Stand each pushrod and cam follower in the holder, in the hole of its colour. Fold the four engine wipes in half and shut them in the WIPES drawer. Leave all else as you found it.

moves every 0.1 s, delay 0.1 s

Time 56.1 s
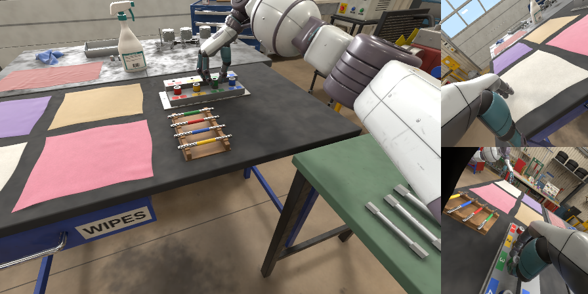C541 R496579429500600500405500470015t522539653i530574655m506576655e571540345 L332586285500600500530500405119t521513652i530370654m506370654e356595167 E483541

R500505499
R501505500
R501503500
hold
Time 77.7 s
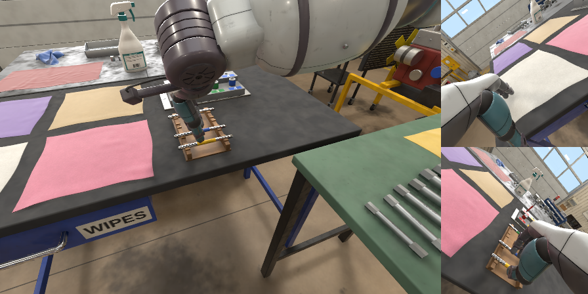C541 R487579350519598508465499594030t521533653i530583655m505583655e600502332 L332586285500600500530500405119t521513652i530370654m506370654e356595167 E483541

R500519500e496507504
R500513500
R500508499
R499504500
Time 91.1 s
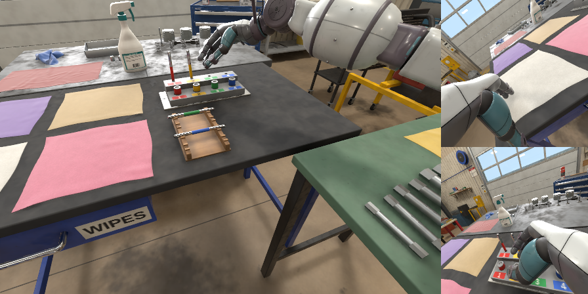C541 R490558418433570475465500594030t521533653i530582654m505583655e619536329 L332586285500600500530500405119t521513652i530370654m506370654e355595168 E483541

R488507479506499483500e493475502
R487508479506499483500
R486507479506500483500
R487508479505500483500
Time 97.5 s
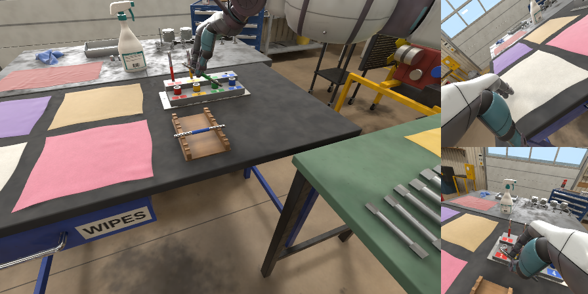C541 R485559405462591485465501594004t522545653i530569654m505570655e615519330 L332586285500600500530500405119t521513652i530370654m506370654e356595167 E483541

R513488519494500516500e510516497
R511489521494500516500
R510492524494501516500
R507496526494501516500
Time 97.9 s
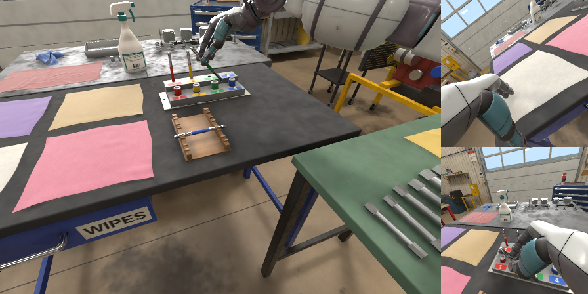C541 R489553413442578477465501594004t522545653i530569654m505570655e619526329 L332587285500600500530500405119t521513652i530370654m506370654e356596167 E483541

R505497527495500516500
R504498527495500515500
R505498528494501515500
R505498528494501516500e487523507
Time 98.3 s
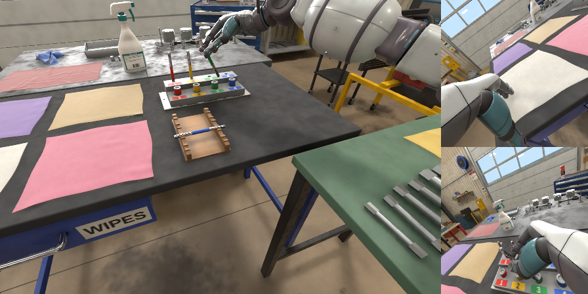C541 R491551425426561471465501594004t522545653i530569654m505570655e617537331 L332587285500600500530500405119t521513652i530370654m506370654e356596167 E483541

R504499527495500516500e485523507
R504498527495500516500
R503499526495501515500
R503500524495501513500
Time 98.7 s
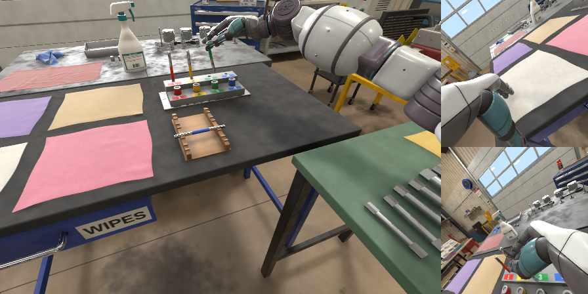C541 R492549437414539467464501593004t522545653i530569654m505570655e610547334 L332587285500600500530500405119t521513652i530370654m506370654e356595167 E483541

R501504519496500511500
R499508514497500508500
R498512510
R498512507
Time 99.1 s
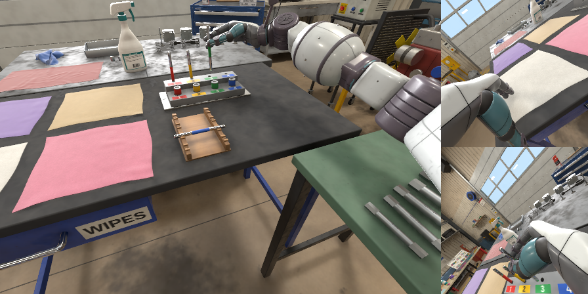C541 R492551444410525465464501593004t522545653i530569654m505570655e601555337 L332587285500600500530500405119t521513652i530370654m506370654e356595167 E483541

R497510504500500501500
R498507502
R499503501500501500500
hold
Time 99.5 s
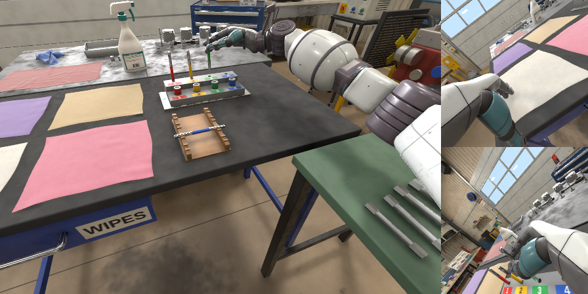C541 R491555446409524466465501594004t522545653i530569654m505570655e598558337 L332587285500600500530500405119t521513652i530370654m506370654e356595167 E483541

hold
hold
hold
R500502500501500502500
R500503499502500504500
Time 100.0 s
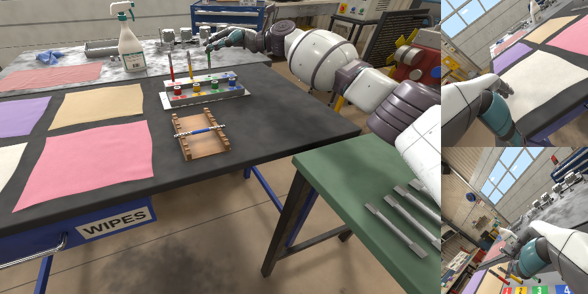C541 R491555446409524466465501594004t522545653i530569654m505570655e598558337 L332587285500600500530500405119t521513652i530370654m506370654e356595167 E483541

R500505499502500503500
R500504500e497509500
R500504500
R500505500
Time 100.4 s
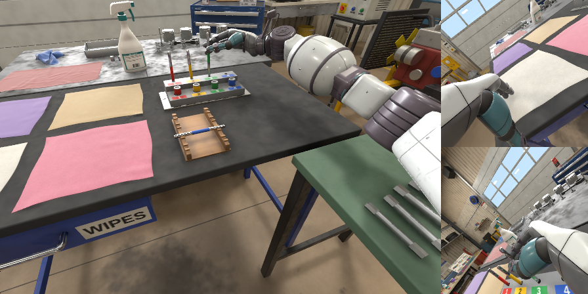C541 R491556446408522466465497594004t522545653i530569654m505570655e597562337 L332587285500600500530500405119t521513652i530370654m506370654e356595167 E483541

R500505500m501491495
R500505500
R500506500
R500506500
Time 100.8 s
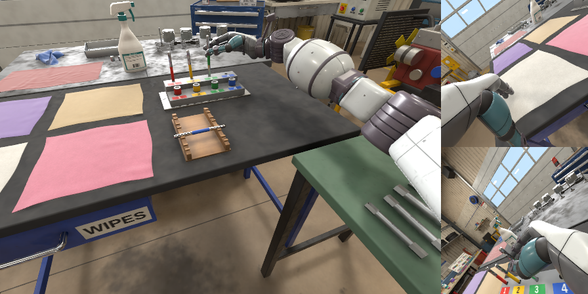C541 R491559446408522466465497594004t522545653i530569654m505569654e597563337 L332587285500600500530500405119t521513652i530370654m506370654e356595167 E483541

R500505500
R500505500
R500506500
R500506500
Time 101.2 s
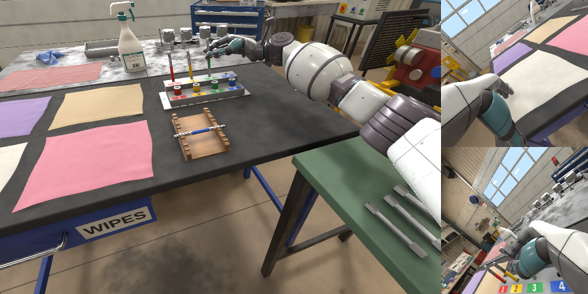C541 R491561446408522466465497594004t522545653i530569654m505569654e597565336 L332587285500600500530500405119t521513652i530370654m506370654e356595167 E483541

R501505500
R501505500
R500506500
R500506500
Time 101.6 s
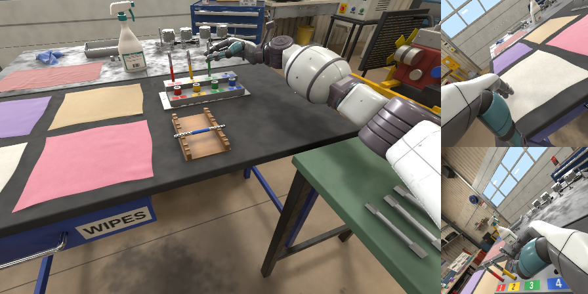C541 R491564446408522466465497594004t522545653i530569654m505569654e597566336 L332587285500600500530500405119t521513652i530370654m506370654e356595167 E483541

R500505500
R500505500
R500506500
R500506500
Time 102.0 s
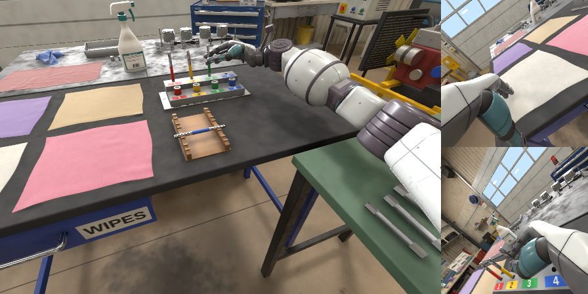C541 R491566446408522466465497594004t522545653i530569654m505569654e596568336 L332587285500600500530500405119t521513652i530370654m506370654e356595167 E483541

R500506500
R500505500
hold
R500500500
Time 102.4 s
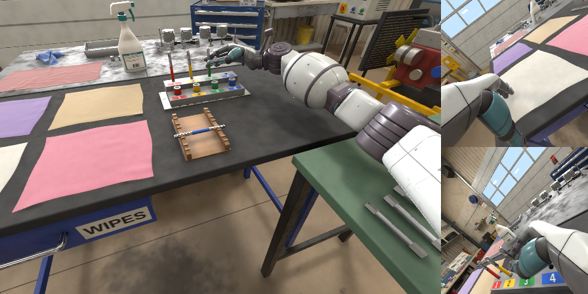C541 R491569446408522466465497594004t522545653i530569654m505569654e596569336 L332587285500600500530500405119t521513652i530370654m506370654e356595167 E483541

hold
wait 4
Rt501512496i499492497m501495498
Rt500502500i500499500m500499500
Rt500499500i500501500m500501500
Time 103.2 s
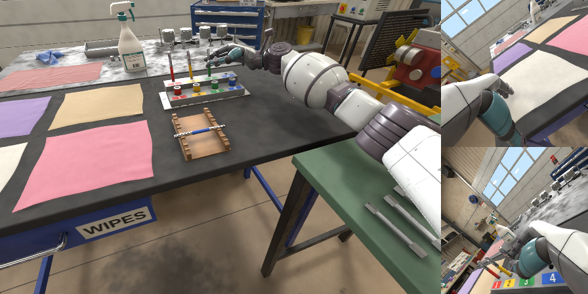C541 R491568446408522466465497594005t522544653i530570655m506570655e596569336 L332587285500600500530500405119t521513652i530370654m506370654e356595167 E483541

hold
Rt500500499i500501499m500501499
Rt500499500i500501500m500501500
Rt500496500i500504500m500504500
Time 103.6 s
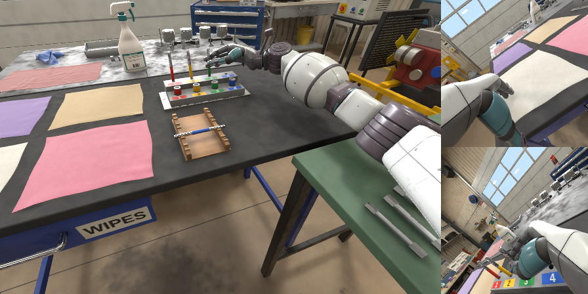C541 R491569446408522466465497594009t522543653i530572654m506571654e596569336 L332587285500600500530500405119t521513652i530370654m506370654e356595167 E483541

Rt500491500i500509500m500509500
Rt499490500i500510500m500511500
Rt499494500m500508500
hold
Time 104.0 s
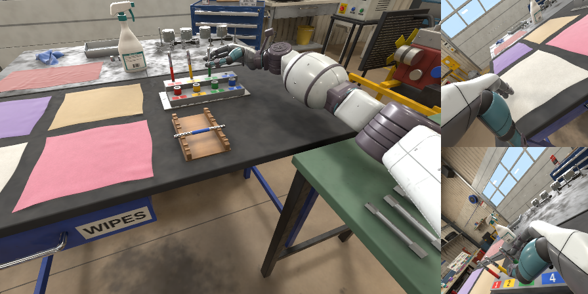C541 R491569446408522466465497594026t522534653i530580654m506581654e596569336 L332587285500600500530500405119t521513652i530370654m506370654e356595167 E483541

Ri499501500
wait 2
R504497501
R510493502
R520486504
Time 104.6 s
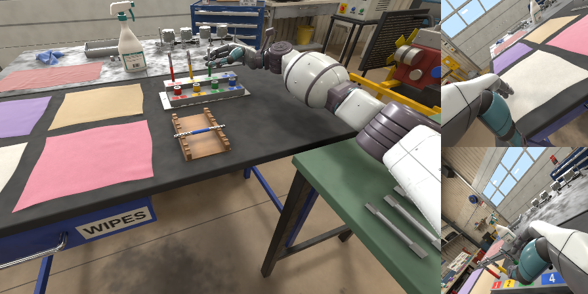C541 R493567447408522466465497594029t521533653i529582655m506583655e596568336 L332587285500600500530500405119t521513652i530370654m506370654e356595167 E483541

R526482504500500499500
R523483496502500494500
R516487485503500489500
R510489477504500486500e535476490
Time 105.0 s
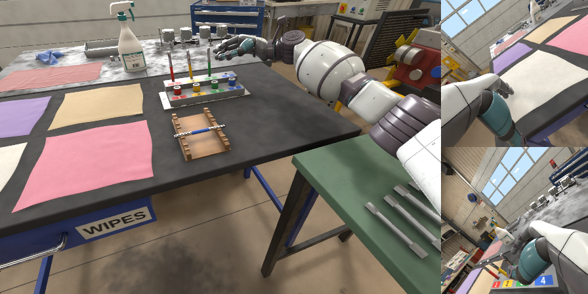C541 R502561446410528467465498594029t521533653i529582655m506583655e601564335 L332587285500600500530500405119t521513652i530370654m506370654e356595167 E483541

R506493473505500484500e534472490
R503493472506499483500
R503494472505499483500
R503494472505500483500
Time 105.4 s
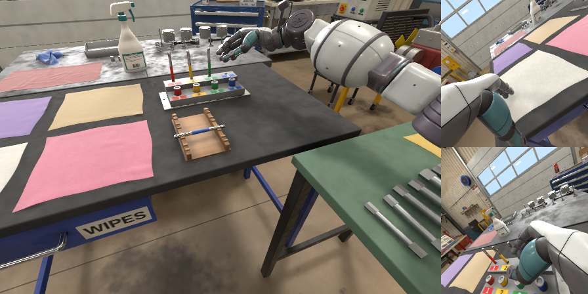C541 R505559434419550470465499594029t521533653i529582655m506583655e616554330 L332587285500600500530500405119t521513652i530370654m506370654e356596168 E483541

R503494471505500483500
R499497469506500483500
R494500468506500482500e513476492
R488504465505499482500e509476494
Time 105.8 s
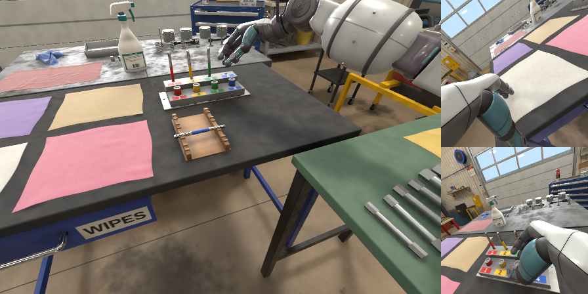C541 R506559422434571476466500594029t521533653i529582655m506583655e625543326 L332587285500600500530500405119t521513652i530370654m506370654e356596168 E483541

R483506463505499483500e504479497
R481508462506499483500e499482500
R482507462506499483500e496483502
R482508461506500483500e493485504
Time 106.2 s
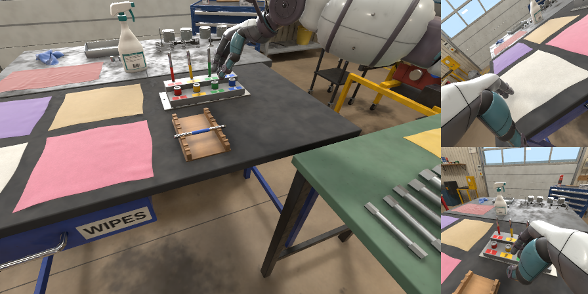C541 R500562406455588483465500594029t521533653i529582655m506583655e628534324 L332587285500600500530500405119t521513652i530370654m506370654e356596167 E483541

R482509461505500483500e489484506
R481508462505499483500
R481508462506499483500
R481510461506500483500
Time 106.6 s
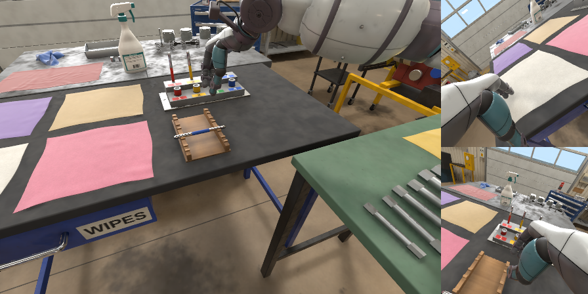C541 R493567389478597492465500594029t521533653i529582655m506583655e624528326 L332587285500600500530500405119t521513652i530370654m506370654e356596168 E483541

R480509461505500482500e471481515
R480510461505499482500e466478515
R481510462505499483500
R483510465505500484500
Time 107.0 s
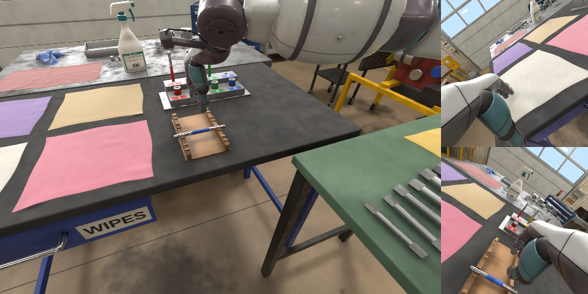C541 R487570372503600501465500594029t521533653i529582655m506583655e612520331 L332587285500600500530500405119t521513652i530370654m506370654e356595167 E483541

R485512470504500486500
R490519481502500491500
R496526491500500495500e486504506
R500525498
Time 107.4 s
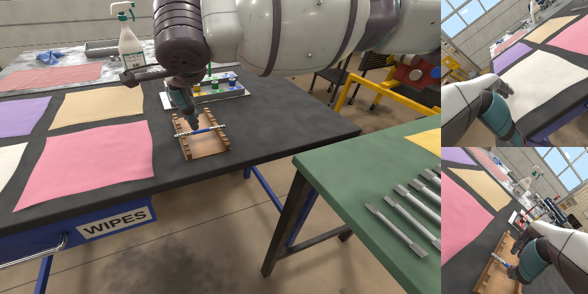C541 R482579362520598507466500594029t521533653i529582655m506583655e598517337 L332587285500600500530500405119t521513652i530370654m506370654e356595168 E483541

R500520500
R499514500
R499508499
R500503499
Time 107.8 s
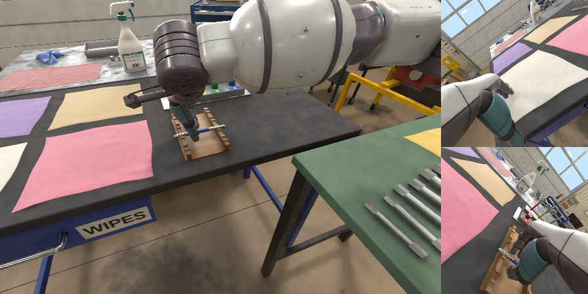C541 R482585362520598507466501594029t521533653i529582655m506583655e597520338 L332587285500600500530500405119t521513652i530370654m506370654e356595167 E483541

hold
hold
R500500501t500503500i500497500m500496500
Rt500505500i500495500m500495500
Rm500495500
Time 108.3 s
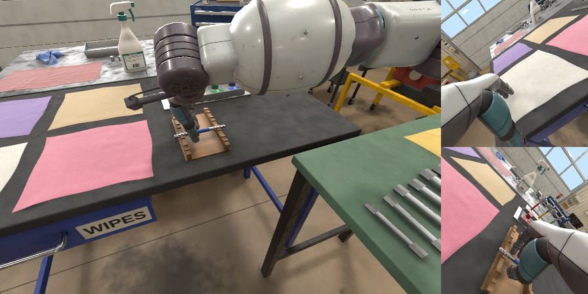C541 R482585362520598507466501594024t521536653i529580655m506580655e597520338 L332587285500600500530500405119t521513652i530370654m506370654e356595167 E483541

Rt500504500i500495500m500495500
Rt500503500i500495500m500495500
Rt500503500i500495500m500495500
Rt500504500i500495500m500495500
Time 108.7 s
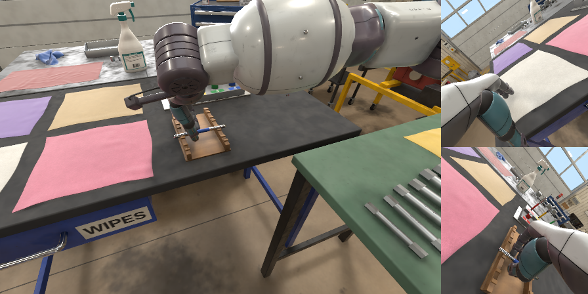C541 R482585362520598507465501594015t522539653i529575655m506575655e597520338 L332587285500600500530500405119t521513652i530370654m506370654e356595167 E483541

Rt500504500i500495500m500495500
Rt500504500i500494500m500494500
Rt500504500i500499499m500500499
Rt500503499i500497499m500498499
